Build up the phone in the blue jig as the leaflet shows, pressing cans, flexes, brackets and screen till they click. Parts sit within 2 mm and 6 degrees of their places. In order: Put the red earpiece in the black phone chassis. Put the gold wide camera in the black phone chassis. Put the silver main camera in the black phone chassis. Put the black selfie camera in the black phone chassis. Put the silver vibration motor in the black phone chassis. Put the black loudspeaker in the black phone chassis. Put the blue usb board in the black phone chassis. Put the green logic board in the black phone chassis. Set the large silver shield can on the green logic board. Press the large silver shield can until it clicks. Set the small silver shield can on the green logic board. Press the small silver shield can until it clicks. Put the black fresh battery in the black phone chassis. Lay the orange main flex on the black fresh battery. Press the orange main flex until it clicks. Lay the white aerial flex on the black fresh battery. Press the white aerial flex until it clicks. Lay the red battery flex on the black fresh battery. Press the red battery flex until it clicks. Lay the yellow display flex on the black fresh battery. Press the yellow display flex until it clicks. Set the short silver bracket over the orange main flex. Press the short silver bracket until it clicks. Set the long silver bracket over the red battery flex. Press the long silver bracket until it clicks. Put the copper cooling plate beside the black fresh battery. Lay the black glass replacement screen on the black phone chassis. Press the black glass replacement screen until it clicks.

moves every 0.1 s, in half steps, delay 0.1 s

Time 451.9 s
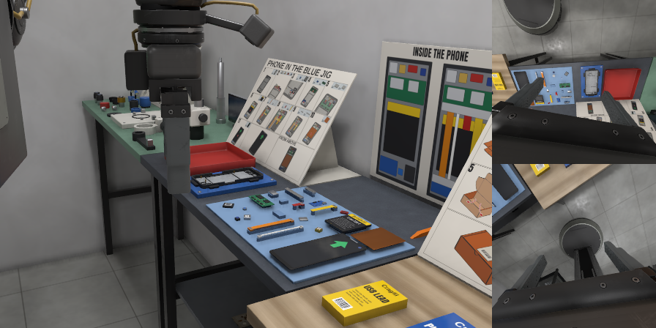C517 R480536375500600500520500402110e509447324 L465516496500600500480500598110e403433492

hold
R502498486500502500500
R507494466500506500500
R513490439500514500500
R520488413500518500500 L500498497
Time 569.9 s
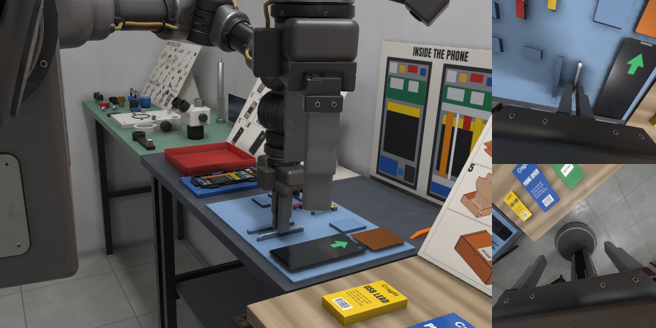C517 R511529351500600500506500400110e497408314 L513592459500600500548500412009e476498499

hold
hold
L500498500500500500491
hold
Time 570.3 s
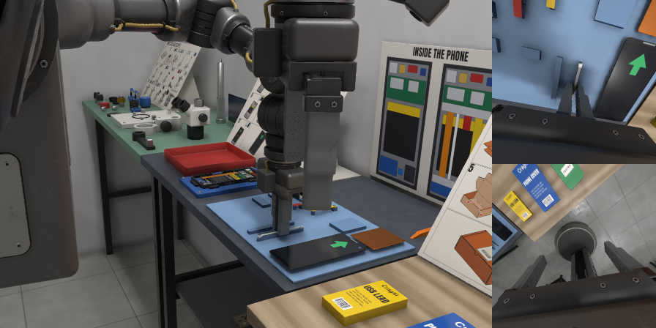C517 R511529351500600500506500400110e497408314 L513593459500600500548500412009e476498499

L500500500
hold
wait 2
L499490501
L496482507
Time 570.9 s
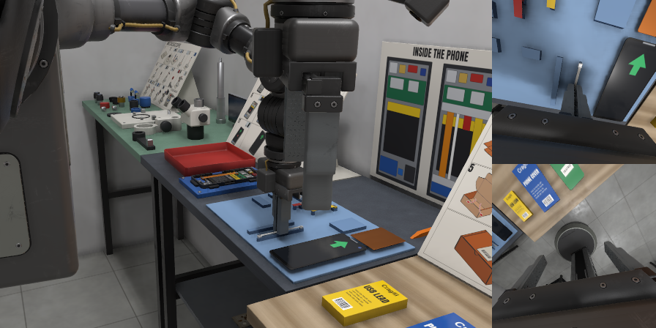C517 R511530351500600500506500400110e497408314 L513593459500600500548500412003e476498499

L487476529e477474522
L475476553
L467478578
L459484595
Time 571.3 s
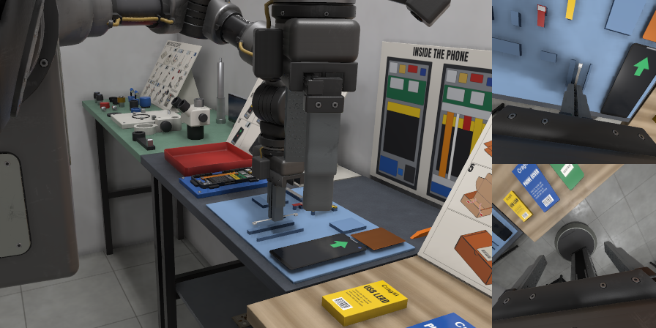C517 R511530351500600500506500400110e497408314 L509588469500600500548500412003e468494505

L455490602
L455494602
L456494601
L456496601
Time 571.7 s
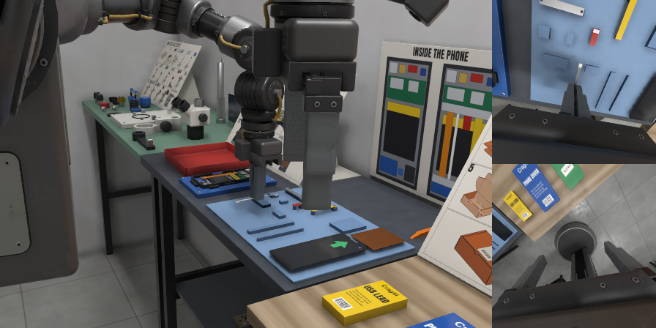C517 R511529351500600500506500400110e497408314 L500586490500600500548500412003e451493514

L455498602e428492526
L454500604499500501500
L455502602
L456504601
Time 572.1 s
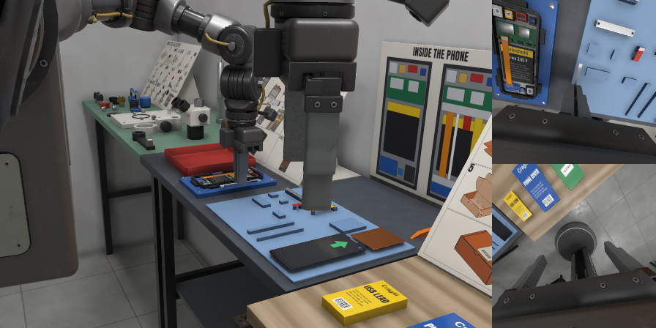C517 R511529351500600500506500400110e497408314 L491586510499600499547499412003e437492519

L459506595
L461506589
L466510575
L474512558
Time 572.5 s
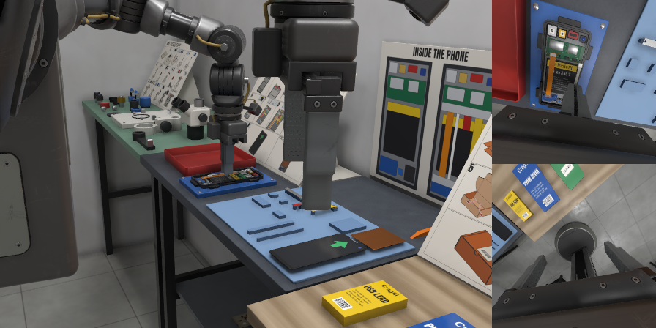C517 R511529351500600500506500400110e497408314 L483588528500600499547499412003e429493520

L485514537
L492514520
hold
hold
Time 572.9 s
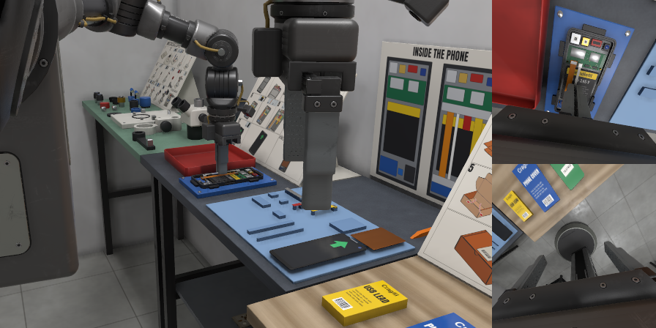C517 R511529351500600500506500400110e497408314 L481590534499600499548500412003e428495520

hold
hold
L500506500
L500510500
L500510500
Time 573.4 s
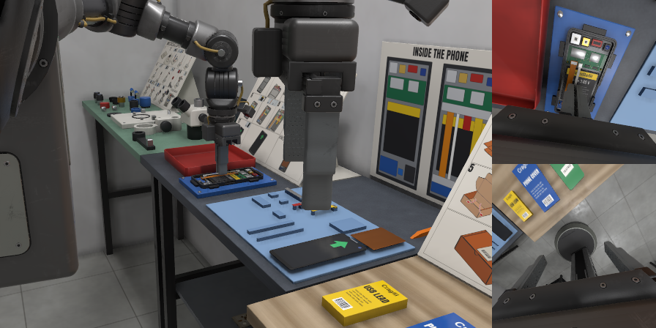C517 R511529351500600500506500400110e497408314 L481591534499600499548500412003e428495520

L500506500
hold
L500500500500498503510
L500500500499498501506
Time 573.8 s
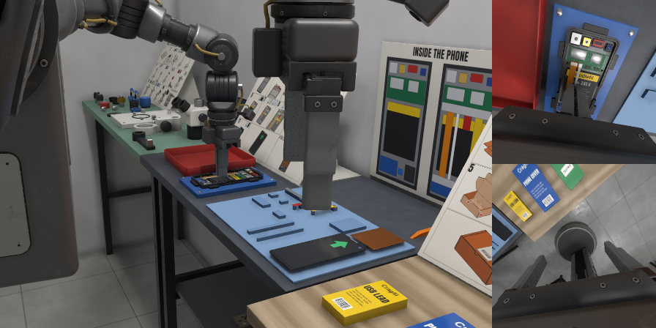C517 R511529351500600500506500400110e497408314 L481592534499600499548500412003e429495520

L501500499500500500500
hold
L499500499
hold
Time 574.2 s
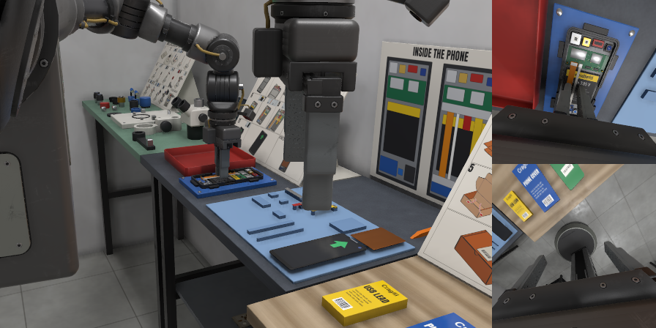C517 R511529351500600500506500400110e497408314 L481592534499600499548500412013e429496520

hold
hold
hold
hold
L500494500
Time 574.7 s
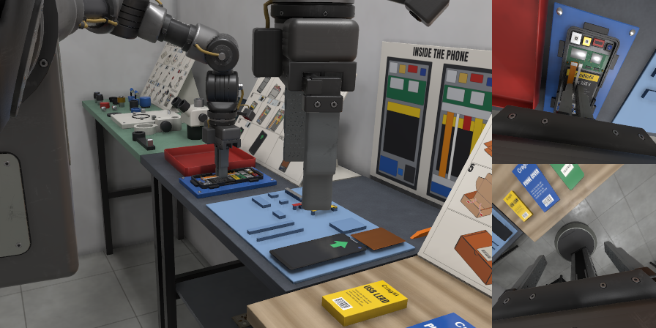C517 R511529351500600500506500400110e497408314 L481592534499600499548500412008e429496520

L500488500e499488501
hold
L500496500501498499500
hold
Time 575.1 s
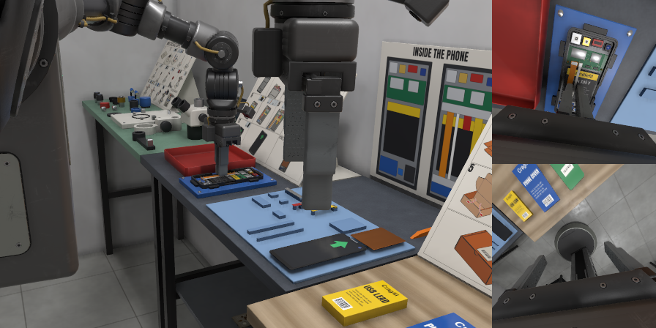C517 R511529351500600500506500400110e497408314 L481591534499600500548500412008e429494520

L500498500501500499492
hold
hold
hold
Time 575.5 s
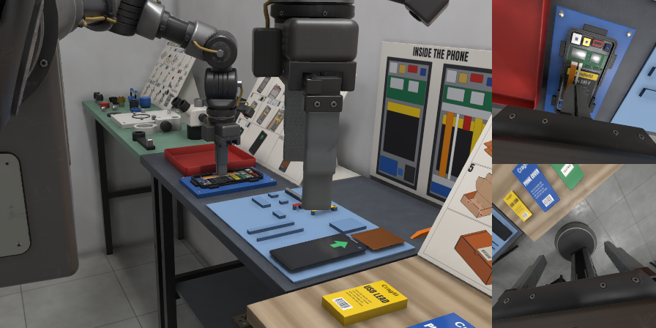C517 R511529351500600500506500400110e497408314 L481590534500600500548500412000e428494520

L500504500
L500510500
L500514500
L500516500
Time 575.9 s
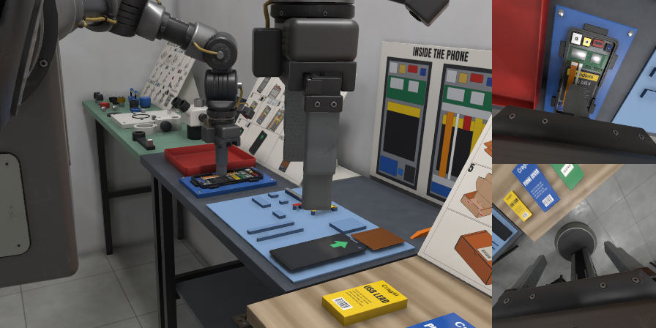C517 R511529351500600500506500400110e497408314 L481592534500600500548500412000e428495520

L499516499
L499522499
L499524499
L499524499
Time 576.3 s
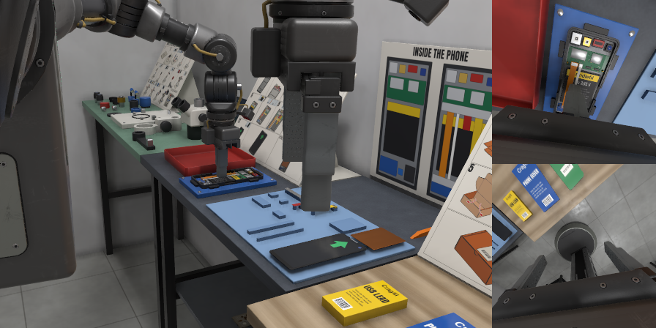C517 R510529351500600500506500400110e497408314 L481592534500600501548501412000e429495520

hold
hold
L499510499
L503496497
L520482481
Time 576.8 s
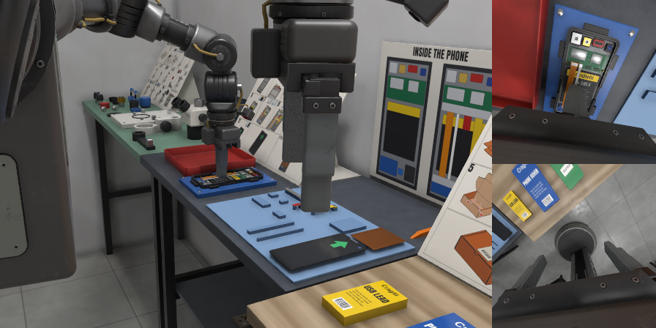C517 R511530351500600500506500400110e497408314 L481592534500600501548501412000e429495520

L543468458499500499517
L564470436
L577480424
L584494423e583490478
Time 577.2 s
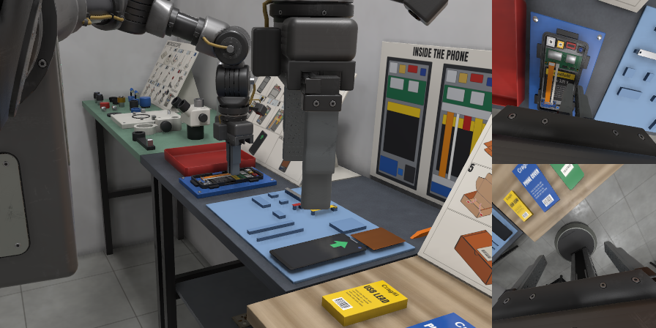C517 R511529351500600500506500400110e497408314 L493587522500600500548500412017e437493518

Re500500500 L584498423
L586500421
L584502420
L580502424500502500500
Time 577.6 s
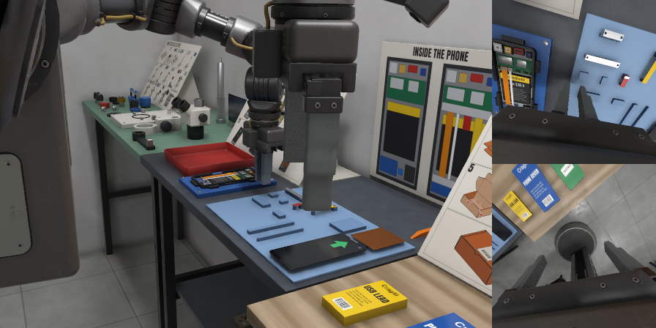C517 R511529351500600500506500400110e497408314 L510587507500600500548500412017e454493512

L576508429
L565512441
L550516454
L530516470
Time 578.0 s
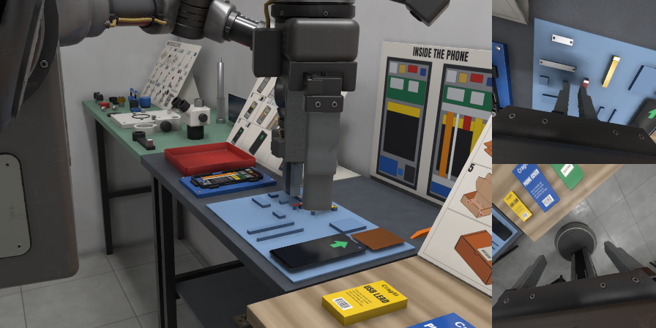C517 R511530351500600500506500400110e497408314 L523589495500600500548500412017e468495504

L515516484
L504510496
hold
L500500500
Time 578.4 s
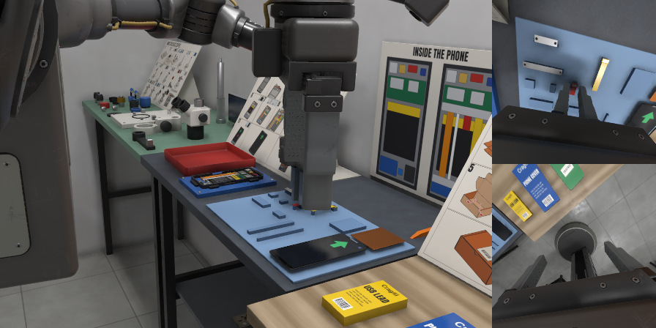C517 R511529351500600500506500400110e497408314 L525591493500600500548500412017e471497503

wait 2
L500504500
L500508500e504498498
L500510500
L500506500
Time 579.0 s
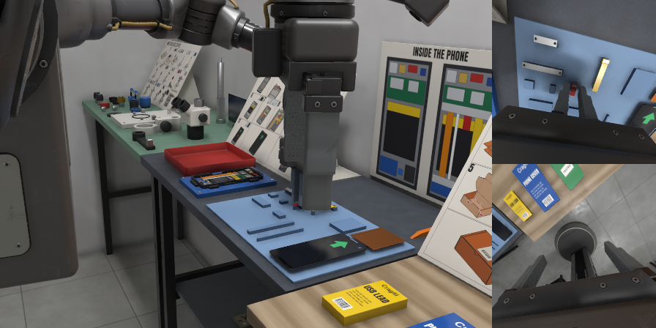C517 R511530351500600500506500400110e497408314 L525593493500600500548500412017e471497502

hold
hold
L500500500500500500493
hold
hold
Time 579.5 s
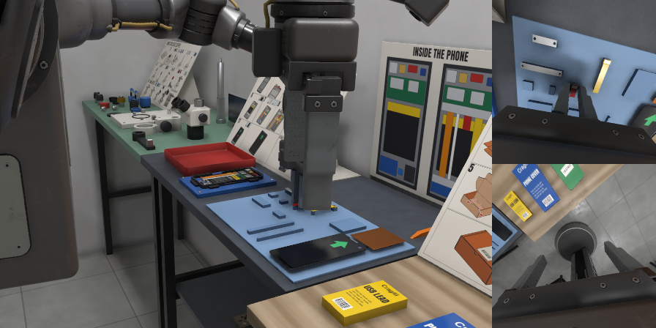C517 R511529351500600500506500400110e497408314 L525593493500600500548500412017e471497502

hold
hold
hold
L500490500
L496482504
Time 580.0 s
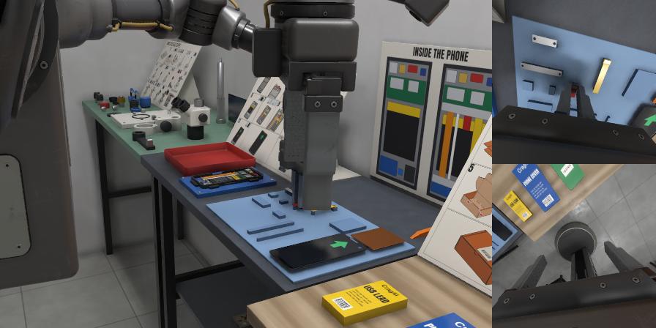C517 R511529351500600500506500400110e497408314 L525593493500600500548500412012e471497502

L484474521
L466474540
L449476564
L438484576
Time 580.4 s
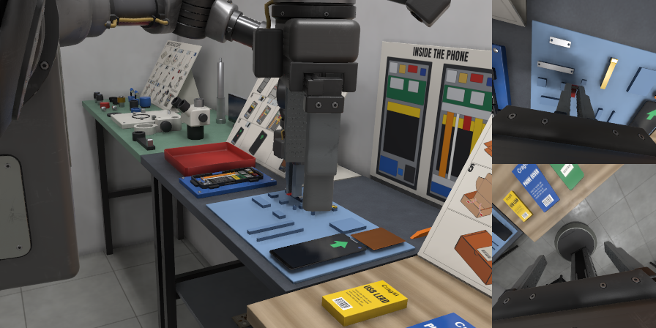C517 R511530351500600500506500400110e497408314 L519588500500600500547500412012e464494507

L433490585
L433494585
L434498584
L434500581500498500500
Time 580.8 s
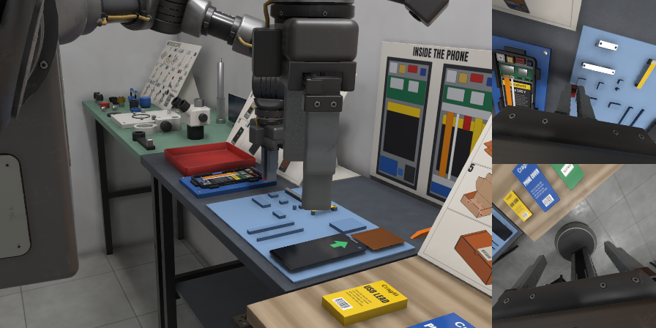C517 R511529351500600500506500400110e497408314 L506586517500600500548500412012e450493514

L437504578e446494521
Re501498501 L442508572
L453512560501500501500
L462514547
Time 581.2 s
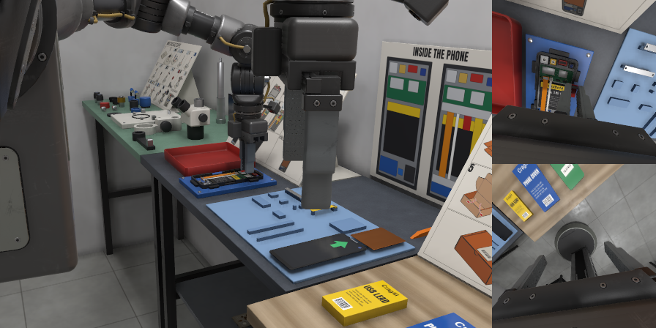C517 R511530351500600500506500400110e497408314 L494588532500600500548500412012e440493518

L480512528
L491514513
L496510504
hold
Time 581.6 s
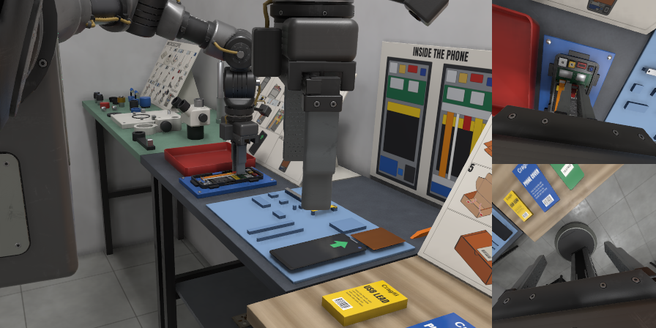C517 R511529351500600500506500400110e497408314 L491590536500600500548500412012e439494518

hold
hold
L501504499
L501508499
L501510499
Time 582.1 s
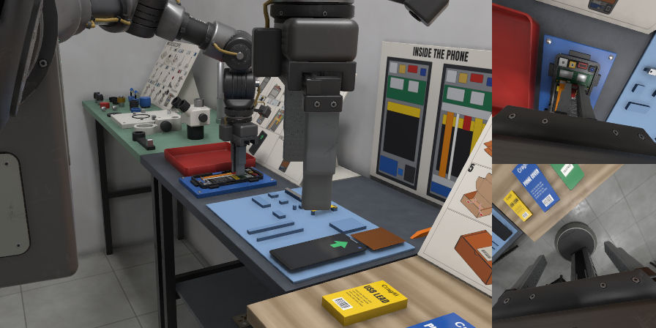C517 R511529351500600500506500400110e497408314 L491591535500600500548500412012e439495518

hold
hold
L499500499500500500503
hold
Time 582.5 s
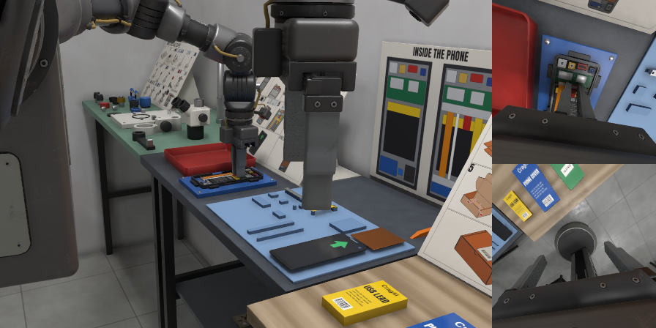C517 R511529351500600500506500400110e497408314 L491592535500600500548500412012e439495518

hold
hold
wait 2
L500494500
L501490499
